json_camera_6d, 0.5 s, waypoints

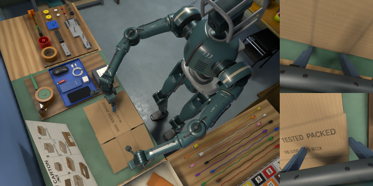R -185 62 1303, -2 61 80, -50 -70 51, 110. L -20 408 1213, -13 44 89, 85 -42 33, 70. Base. Camera 1268, 11 -48 -87
{"right": {"position": [-0.185, 0.062, 1.303], "rotation": [-0.865, 0.386, -0.321, -0.501, -0.696, 0.514], "gripper": 0.110}, "left": {"position": [-0.020, 0.408, 1.213], "rotation": [-0.517, -0.796, 0.316, 0.847, -0.421, 0.326], "gripper": 0.070}, "base": [0.000, 0.000, 0.000]}

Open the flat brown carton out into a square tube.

{"right": {"position": [-0.177, 0.064, 1.285], "rotation": [-0.863, 0.390, -0.320, -0.505, -0.675, 0.539], "gripper": 0.110}, "left": {"position": [-0.023, 0.404, 1.217], "rotation": [-0.609, -0.725, 0.324, 0.787, -0.500, 0.361], "gripper": 0.070}, "base": [0.000, 0.000, 0.000]}
